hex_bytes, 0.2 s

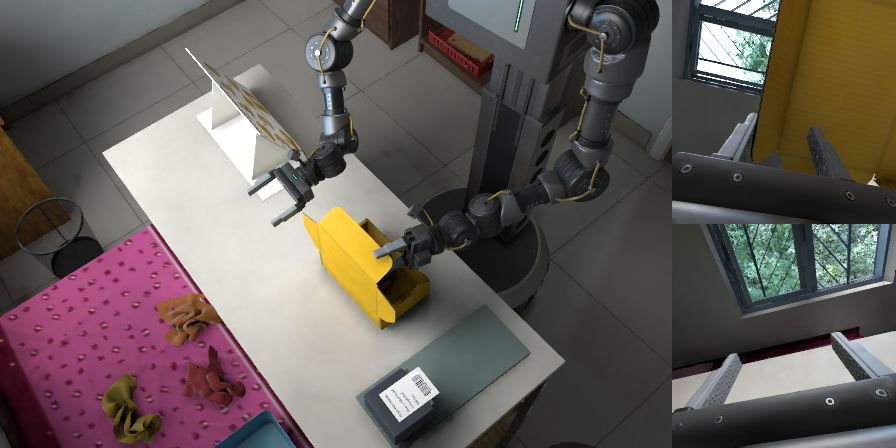R -283 1337 926, -81 14 -57, -57 -1 82, 110. L 4 1294 728, -91 -6 -40, -5 100 -4, 60. Base. Camera 1522, -6 84 54, 100 7 0

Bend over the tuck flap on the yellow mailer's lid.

7FC7FD7FF80080080000E80E8EE7CF8DF7FF83A755800800800
